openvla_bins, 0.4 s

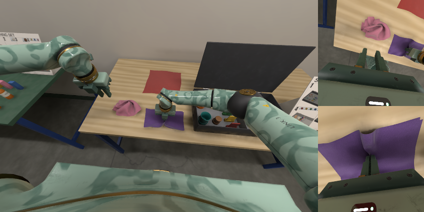R 35 77 669, 1 57 82, 100 8 -6, 3. L -245 -54 483, 1 42 91, 100 2 -1, 25. Base. Head 5 55. Camera 606, 0 -57 -82

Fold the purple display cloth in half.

128 123 121 128 128 128 12 128 128 128 128 128 128 58 128 128 128 128 128
